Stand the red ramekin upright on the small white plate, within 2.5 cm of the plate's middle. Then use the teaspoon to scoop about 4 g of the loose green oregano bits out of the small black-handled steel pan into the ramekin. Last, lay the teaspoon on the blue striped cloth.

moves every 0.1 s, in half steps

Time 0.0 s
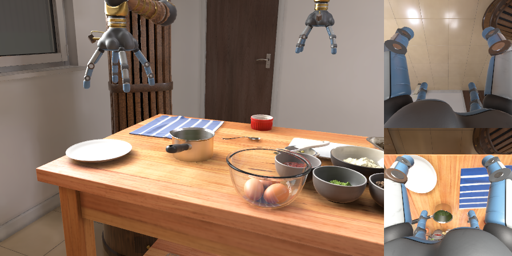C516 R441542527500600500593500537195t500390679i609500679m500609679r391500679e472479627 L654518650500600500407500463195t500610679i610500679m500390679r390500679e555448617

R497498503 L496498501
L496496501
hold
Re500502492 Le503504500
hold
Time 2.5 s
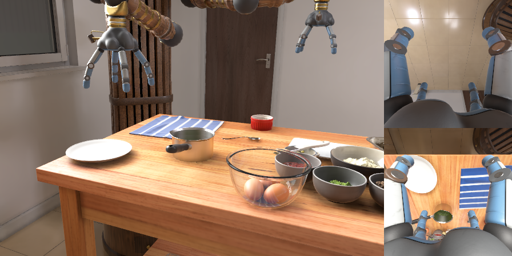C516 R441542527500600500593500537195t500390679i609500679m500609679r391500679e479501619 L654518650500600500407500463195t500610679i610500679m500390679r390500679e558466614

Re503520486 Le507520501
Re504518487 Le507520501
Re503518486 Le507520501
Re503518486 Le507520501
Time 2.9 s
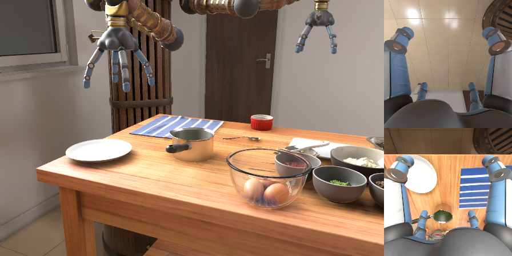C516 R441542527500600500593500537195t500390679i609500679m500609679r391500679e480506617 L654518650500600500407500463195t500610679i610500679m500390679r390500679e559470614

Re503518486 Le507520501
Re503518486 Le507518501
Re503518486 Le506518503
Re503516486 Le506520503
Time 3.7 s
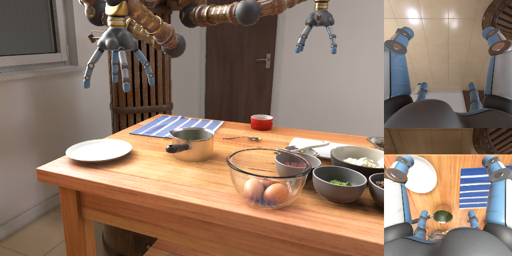C516 R441542527500600500593500537195t500390679i609500679m500609679r391500679e482513613 L654518650500600500407500463195t500610679i610500679m500390679r390500679e561478615

Re504502493 Le503512503
Re503502494 Le503512503
Re503502494 Le503510503
R499500501
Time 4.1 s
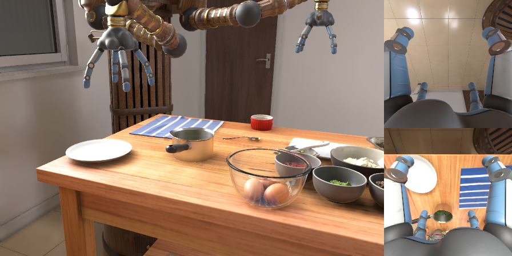C516 R441542527500600500593500537195t500390679i609500679m500609679r391500679e483513612 L654518650500600500407500463195t500610679i610500679m500390679r390500679e562480615

Re501502496 L496500501e503508503
R496500501
R496502501
hold
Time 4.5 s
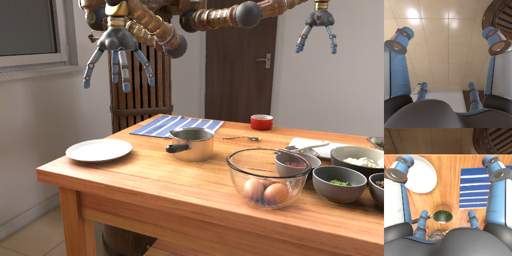C516 R441542527500600500593500537195t500390679i609500679m500609679r391500679e484513612 L654518650500600500407500463195t500610679i610500679m500390679r390500679e562480615

hold
hold
R540506514500512500500t500502500i499500500m500499500r501500500e528464534 L538500518e527464521
R584514527501524499500t500507500i493500500m500493500r507500500e554426571 L579500534e555430547
R605512536501528499500t500512500i488500500m500488500r512500500e555412580 L595498544e571448559
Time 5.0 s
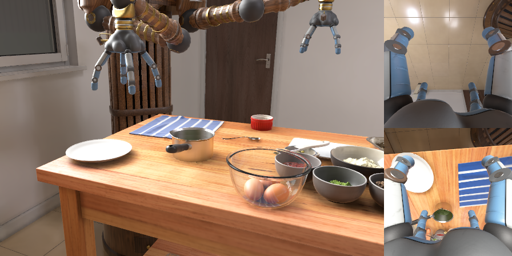C516 R450544529501600501596499528195t500393679i607500679m500607679r393500679e490505620 L663518653499600500407499463195t500610679i610500679m500390679r390500679e568472620

R602512536500528500500t500511500i489500500m500489500r511500500e544412578 L588496539e571480562
R598514532500528500500t500508500i489500500m500489500r511500500e533420569 L550496524
R595516529500526497500t500505500i489500500m500489500r511500500e523452562 L511494506
R593518528500526497500t500504500i489500500m500489500r511500500e516484552
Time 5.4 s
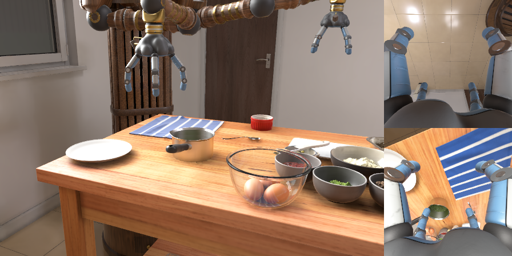C516 R474547537502600501600498506167t500405679i592500679m500592679r408500679e498489636 L676519659499600500407499463195t500610679i610500679m500390679r390500679e578469629

R593518531501528499500t500506500i490500500m500490500r510500500
R598514532500528497500t500507500i496500500m500496500r504500500
R599512534500526497500t500508500i496500500m500496500r504500500e507504538
R598514535500526497500t500499500i496500500m500496500r504500500e506500534 L499500504
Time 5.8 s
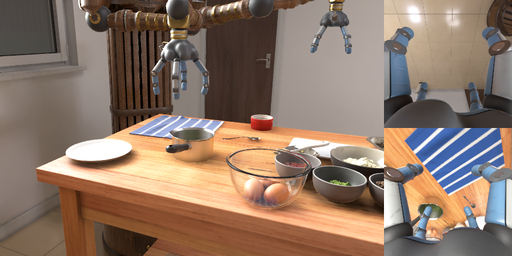C516 R493551542502600501599498487153t500412679i584500679m500584679r416500679e500490647 L675518658500600500407500463195t500610679i610500679m500390679r390500679e578469629

R595516532499528496500t500508500i480500499m500480499r520500499e504504530
R593518531499528496500t500502500i499500500m500499500r501500500e503506523
R595516529501526496500t500507500i495500500m500496500r505500500e501502518 L494496500
R596516531501526496500t500500499i510500500m500510500r490500500e501500513
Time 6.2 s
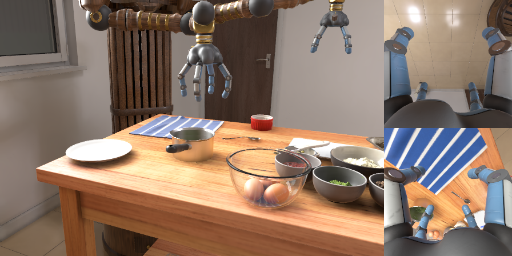C516 R518555550504600501593497463139t500418679i576500679m500576679r424500679e501490654 L675518658500600500407500463195t500610679i610500679m500390679r390500679e577469628

R596514531499528496500e501502513
R596514534499528496500t500499500e500504511
R595514532499526496500e499518501
R595514529499526496500
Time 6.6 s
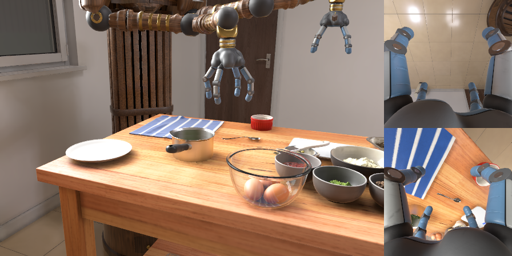C516 R538558556505600499584495446144t500418679i582500679m500582679r418500679e501491657 L675518659500600500407500463195t500610679i610500679m500390679r390500679e577469628

R595516529499528496500
R596514531500528494500
R596516531500526494500e496498473
R593516531499526496500
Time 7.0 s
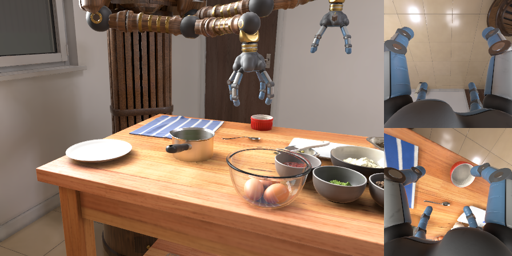C516 R560562563506600498570494429145t500418679i582500679m500582679r418500679e501493654 L675518659500600500407500463195t500610679i610500679m500390679r390500679e577469628

R588512528499526496500
R551506517499516496500
R514500506
hold
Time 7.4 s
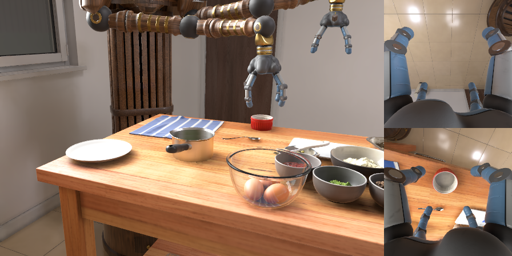C516 R576565568506600496559493419145t500418679i582500679m500582679r418500679e500493649 L675519659500600500407500463195t500610679i610500679m500390679r390500679e577469628

hold
R494498500
hold
R494498500
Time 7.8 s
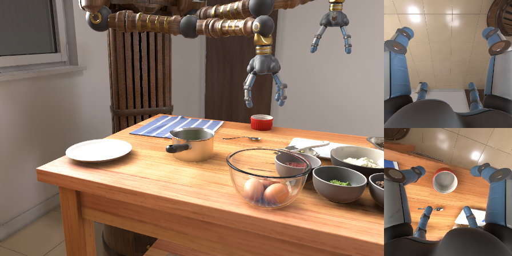C516 R576565568507600496559492420145t500418679i582500679m500582679r418500679e500493650 L675518659500600500407500463195t500610679i610500679m500390679r390500679e577469628

L496496501
R493496501
L494496503
R496498501
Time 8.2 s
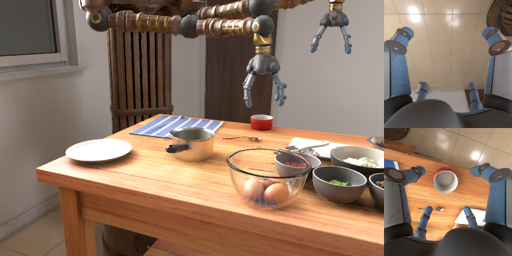C516 R575564568507600496559492420145t500418679i582500679m500582679r418500679e500493650 L675518659500600500407500463195t500610679i610500679m500390679r390500679e577469628

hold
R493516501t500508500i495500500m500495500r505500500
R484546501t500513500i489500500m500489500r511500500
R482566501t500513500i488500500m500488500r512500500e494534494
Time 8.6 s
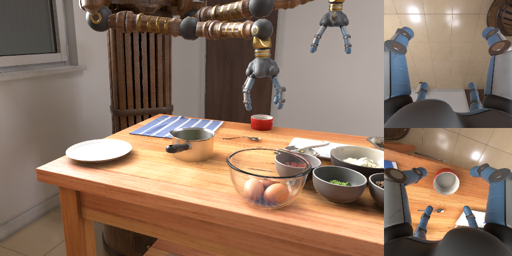C516 R575568568507600496559492420139t500422679i580500679m500580679r420500679e500496650 L675518659500600500407500463195t500610679i610500679m500390679r390500679e577469628

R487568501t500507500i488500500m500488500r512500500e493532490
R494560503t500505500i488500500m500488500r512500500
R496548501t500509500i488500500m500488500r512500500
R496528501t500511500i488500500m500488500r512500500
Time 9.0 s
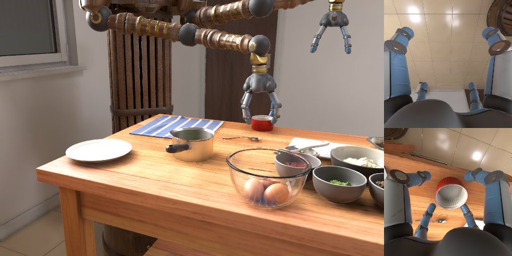C516 R573584568507600496559493420112t500434679i564500679m500566679r436500679e499503650 L675518659500600500407500463195t500610679i610500679m500390679r390500679e577469628

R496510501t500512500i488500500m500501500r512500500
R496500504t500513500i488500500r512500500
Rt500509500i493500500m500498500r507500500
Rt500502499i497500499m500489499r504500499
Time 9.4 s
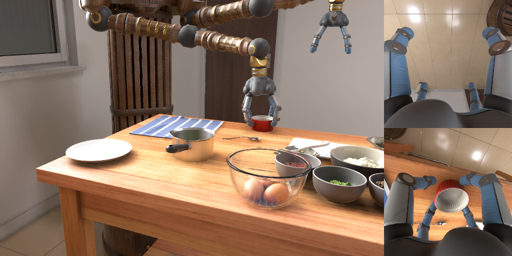C516 R573585568507600496559492420100t500448679i551500679m500567679r447500679e499504650 L675518659500600500407500463195t500610679i610500679m500390679r390500679e577469628

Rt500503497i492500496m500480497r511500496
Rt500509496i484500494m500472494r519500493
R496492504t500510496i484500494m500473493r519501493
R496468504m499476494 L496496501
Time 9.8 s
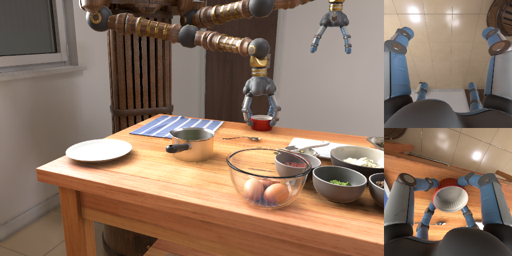C516 R573585568507600496559492420083t500457675i548497677m501560678r450495678e499504650 L675518659500600500407500463195t500610679i610500679m500390679r390500679e577469628

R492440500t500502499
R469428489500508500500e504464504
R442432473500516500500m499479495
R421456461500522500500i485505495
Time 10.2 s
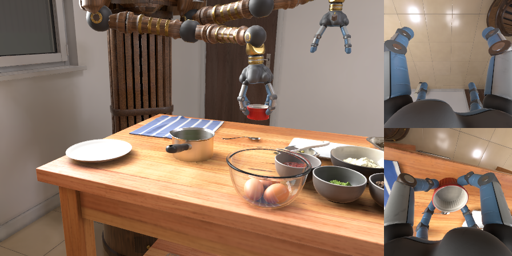C516 R569574566507600495556492417082t500457675i548496677m501559678r450494678e500497654 L675518659500600500407500463195t500610679i610500679m500390679r390500679e577469628

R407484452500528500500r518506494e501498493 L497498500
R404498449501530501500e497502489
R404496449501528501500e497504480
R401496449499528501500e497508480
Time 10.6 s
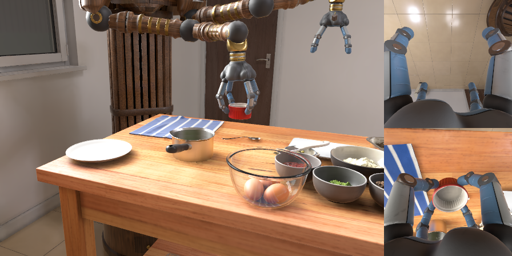C516 R546570554507600494535492407082t500457675i548496677m501559678r450494678e500497655 L675518659500600500407500463195t500610679i610500679m500390679r390500679e577469628

R402498451499528501500e496510476
R402498451500528503500e494508469
R401498449500528503500e494504463
R402496451500528500500r517507494e494502460
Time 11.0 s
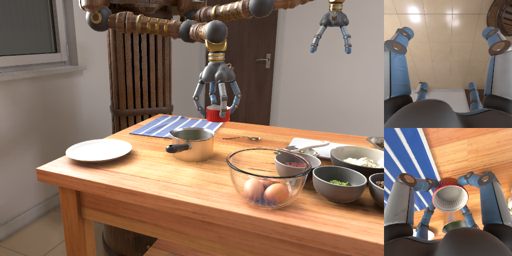C516 R525570542505600493514492401082t500457675i548496677m501559678r450494678e500498650 L675518659500600500407500463195t500610679i610500679m500390679r390500679e577469628

R404496452500528500500e493502456
R401498452499528501500e491504455
R402498451499528501500
R402496451499528501500
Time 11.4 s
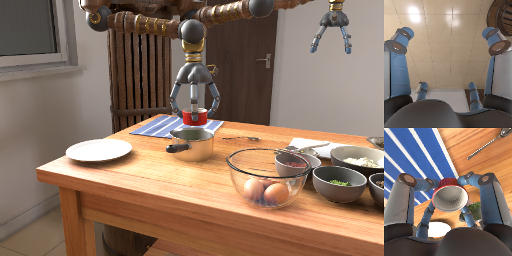C516 R506570532504600492495492400082t500457675i548496677m501559678r450494677e498498642 L675518659500600500407500463195t500610679i610500679m500390679r390500679e577469628

R402496451501528501500e484504445
R404498452500528500500e483500441
R404498452500528500500e480500438
R404496452499528501500e477502435
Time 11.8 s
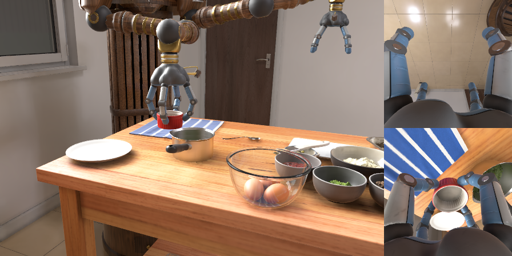C516 R482570520502600492471493405082t500457675i548496677m501559678r450494677e495498629 L675518659500600500407500463195t500610679i610500679m500390679r390500679e577469628

R402496451499528501500r517507495e474502435
R402496451499528501500e472502435
R402496451500528500500e466502429
R404496452500528500500e463502429
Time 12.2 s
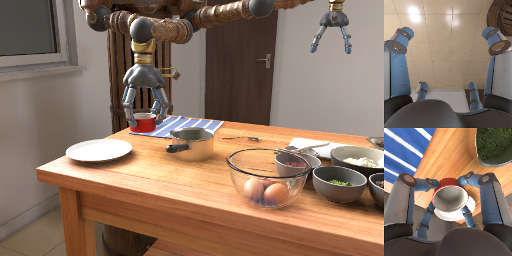C516 R461570508499600492451493413082t500457675i548496677m501559678r450494677e488498615 L675518659500600500407500463195t500610679i610500679m500390679r390500679e577469628

R404498452499528501500e462502434
R404498452497528500500e457502432
R404496452497528500500e453502431
R402498451499528501500e446502427
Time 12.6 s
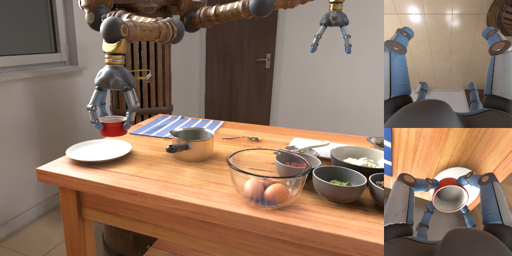C516 R440570497497600492433492426082t500457675i548496677m501559678r450494677e479498600 L675518659500600500407500463195t500610679i610500679m500390679r390500679e578469628

R409498455500524500500e446498432
R443498475499514499500
R480496494497506500500
R500494503
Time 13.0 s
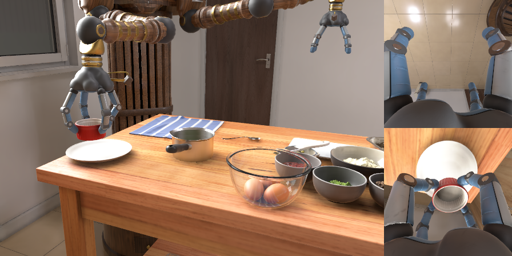C516 R427570490497600492424493435082t500457675i548496677m501559678r450494677e472497591 L675518658500600500407500463195t500610679i610500679m500390679r390500679e578469629

hold
hold
L494496500
Ri485506495
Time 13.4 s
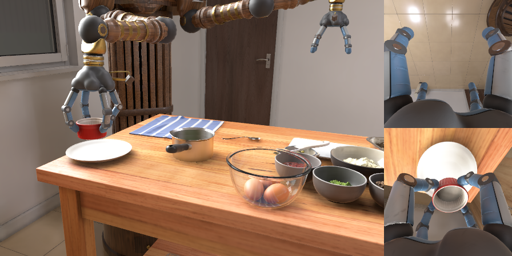C516 R428570491496600492424492435082t500457675i548496677m501559678r450494677e473498592 L675518659500600500407500463195t500610679i610500679m500390679r390500679e578469629

R497500503
hold
Rr517508495
hold
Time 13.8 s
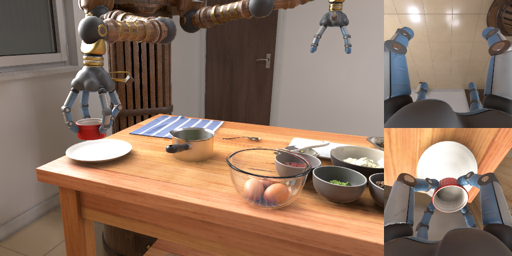C516 R427570491496600492424492435082t500457675i548496677m501559678r450494677e473498592 L675518659500600500407500463195t500610679i610500679m500390679r390500679e578469629

hold
R507528499
R514554497
R511554497
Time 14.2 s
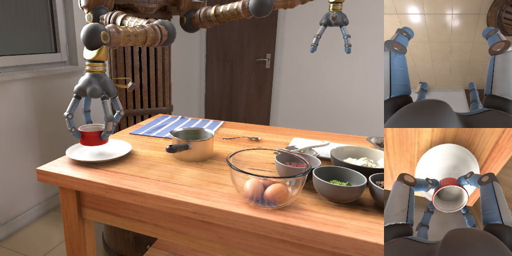C516 R429577490496600492424492435082t500457675i548496677m501559678r450495677e472501592 L675518659500600500407500463195t500610679i610500679m500390679r390500679e578469629

R506538500
R500526503
R499516501e493506493
hold
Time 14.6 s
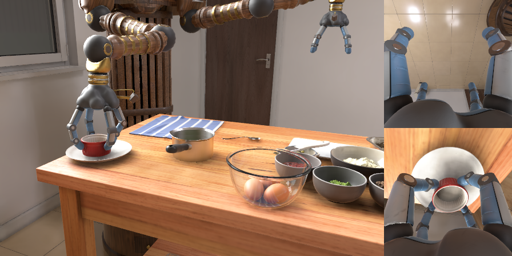C516 R430584490496600492424492435082t500457675i548496677m501559678r450495677e472505592 L675518659500600500407500463195t500610679i610500679m500390679r390500679e578469629

hold
R497498503
hold
Ri488504497m499484497r513504497
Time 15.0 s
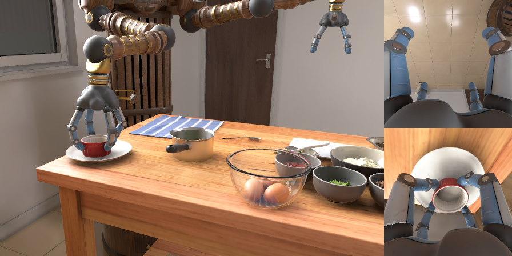C516 R430584490496600492424492435082t500457675i548496677m501559678r450495677e472505592 L675518659500600500407500463195t500610679i610500679m500390679r390500679e578469629

Rt500501500i496501499m500495499r505502499
Rt500499500i501500500m500501500r499500500
R499492501t500498500i501500500m500501500
R497484500t500498500i502500500m500501500r498500500
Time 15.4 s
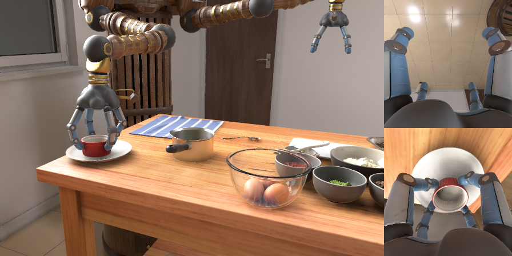C516 R430583490496600492424492435086t500455675i550496677m501561678r448494678e472505592 L675518659500600500407500463195t500610679i610500679m500390679r390500679e578469629

R496458501t500497500i502500500m500502500r498500500
R497432503t500492501i507501500m500506500r494501500
R500412503t500484502i515503501m500512500r487504500e501454490
R497410503t500484502m499509500e500448489
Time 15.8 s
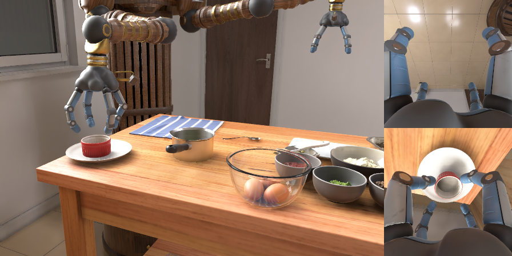C516 R430570490496600492424492435099t500447676i556497678m501566678r442495678e473498592 L675518659500600500407500463195t500610679i610500679m500390679r390500679e578469629

R497442500t500488502i510503501m499504500r492504500
R497482500m499498501r497502501
Rt500497501m500496500r499502501
Rm500496500
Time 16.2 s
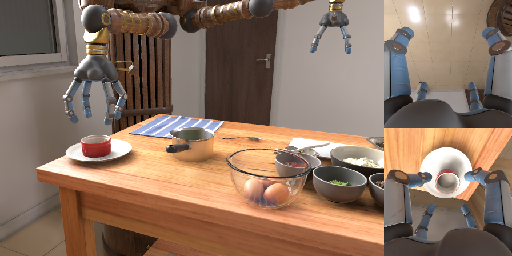C516 R430563490496600492424492435114t500435679i565500679m500568679r434500679e474493592 L675518659500600500407500463195t500610679i610500679m500390679r390500679e578469629

R503500506t500502500i497500500m500498500r503501500
R540500520501500499500t500508500i492500500m500493500r508500500
R579502534503502500500t500512500i488500500m500488500r512500500
R596502539t500512500i488500500m500488500r512500500e537504548
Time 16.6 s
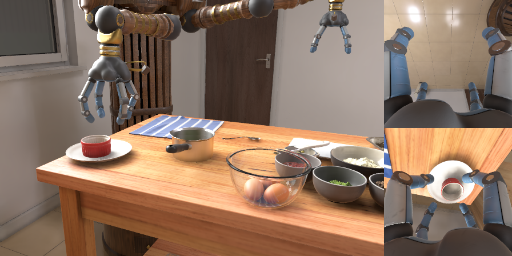C516 R442563495496600493424492436096t500444679i557500679m500560679r442500679e478494597 L675518659500600500407500463195t500610679i610500679m500390679r390500679e578469629

R598504541501502499500t500512500i488500500m500488500r512500500e535498549
R595504541503504497500t500511500i488500500m500488500r512500500e530498544
R593504539t500511500i488500500m500488500r512500500e527502544
R595502538503502497500t500512500i488500500m500488500r512500500e523504540
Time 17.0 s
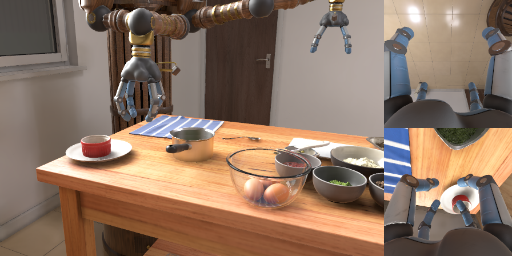C516 R465564503497600494422494437069t500458679i543500679m500546679r456500679e486494609 L675518659500600500407500463195t500610679i610500679m500390679r390500679e577469628

R595504541503504497500t500511500i488500500m500488500r512500500e521500538
R595504541t500512500i488500500m500488500r512500500e520498537
R598502541501502499500t500512500i488500500m500488500r513500500e517500534
R595502541503502497500t500512500i488500500m500488500r513500500e513502527
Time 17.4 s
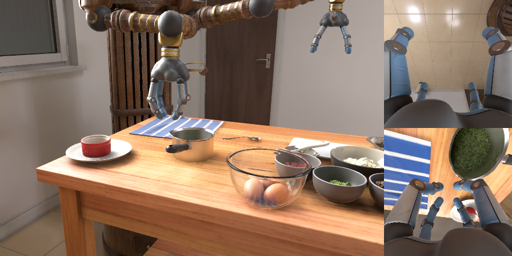C516 R487565512497600496421495439040t500473679i530500679m500533679r470500679e491494619 L675518659500600500407500463195t500610679i610500679m500390679r390500679e577469628

R595504541503502497500t500505500i489500500m500488500r508500500e511498525
R593504539501502499500t500505500i494500500m500494500r506500500
R593502539501504499500t500502500i496500499m500494499r504500499
R595502541503504497500t500503499i496500498m500496498r505500498
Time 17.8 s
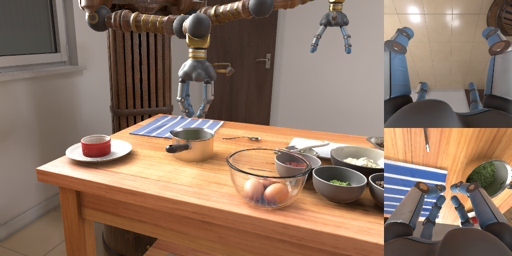C516 R509566521498600498419497441025t500479679i522500679m500524679r478500679e494494626 L675518659500600500407500463195t500610679i610500679m500390679r390500679e577469628

R595504541503502497500t500506497i490500495m500490495r510500495e503496506
R593508539503502497500t500500501i499500500m500498500r501500500e500494503
R589516538t500499501i502500501e499502499
R564546527501502496500
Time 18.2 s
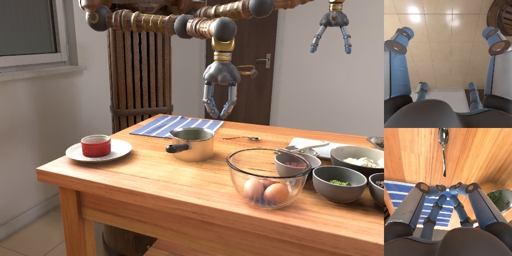C516 R530570530498600499418498442021t500480679i519500678m500520678r481500678e495493629 L675518659500600500407500463195t500610679i610500679m500390679r390500679e577469628

R537568517501504496500t500499500
R511550506
hold
R494498503
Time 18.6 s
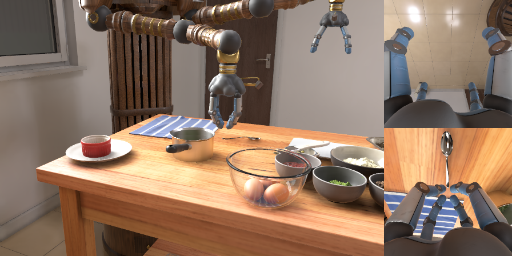C516 R533579530499600500417500444022t500479679i520500678m500521678r480500679e494498628 L675518659500600500407500463195t500610679i610500679m500390679r390500679e577469628

hold
hold
Rr499500500
R497498500
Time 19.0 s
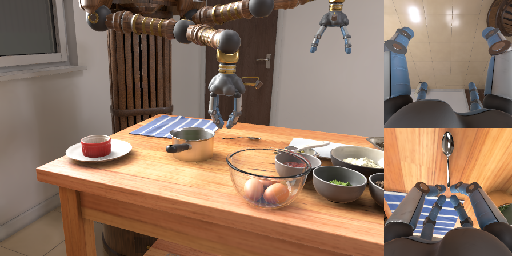C516 R533579531500600500417500444022t500479679i520500678m500521678r480500679e494498628 L675518659500600500407500463195t500610679i610500679m500390679r390500679e577469628

hold
R496496501
hold
hold
hold
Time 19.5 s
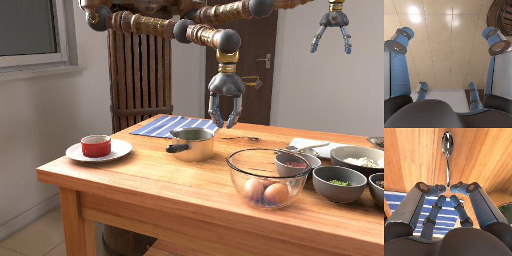C516 R533578531500600500417500444022t500479679i520500678m500521678r479500679e494498628 L675518659500600500407500463195t500610679i610500679m500390679r390500679e577469628

R501520504500498500500
R507542507
R506546506
R500538503e491514483
